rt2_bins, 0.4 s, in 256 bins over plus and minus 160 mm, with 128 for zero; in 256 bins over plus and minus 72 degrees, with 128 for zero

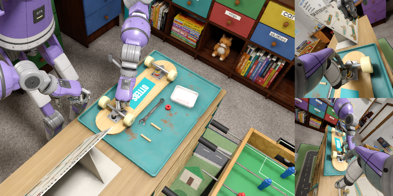R 332 -139 178, 0 0 -100, 50 87 0, 74, tips 15 2 124, 23 91 125, 6 91 125, -10 40 66. L 426 23 69, -1 0 -100, -48 88 1, 2, tips 18 -34 106, 19 -57 109, 6 -44 63, -10 -42 57. Base. Camera 827 -477 967, -30 53 -79, 80 59 9

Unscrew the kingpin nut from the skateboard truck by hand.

0 128 128 128 128 128 128 57 128 128 128 128 128 128 128 128 128 128 128 128 127 130 128 128 128 211 255 128 128 128 128 128 128 128 127 127 128 127 127 128 128 128
